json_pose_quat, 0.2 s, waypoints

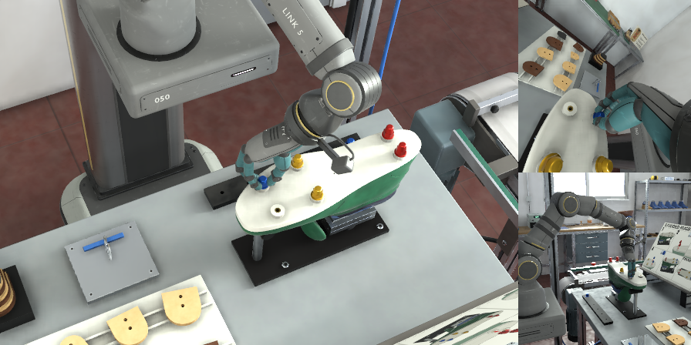R 476 -2 191, 0 0 -100, -41 -91 0, 7, tips 12 29 104, 20 47 105, 5 50 106. Base. Camera 1105 -370 1223, -51 29 -81, 44 90 5
{"arm": {"position": [0.476, -0.002, 0.191], "rotation": [0.000, -0.978, 0.209, 0.000], "gripper": 0.007, "thumb": [0.012, 0.029, 0.104], "index": [0.020, 0.047, 0.105], "middle": [0.005, 0.050, 0.106]}, "base": [0.000, 0.000, 0.000]}

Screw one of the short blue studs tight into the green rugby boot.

{"arm": {"position": [0.476, -0.001, 0.191], "rotation": [-0.001, -0.978, 0.208, 0.001], "gripper": 0.000, "thumb": [0.014, 0.035, 0.102], "index": [0.019, 0.044, 0.104], "middle": [0.005, 0.046, 0.104]}}
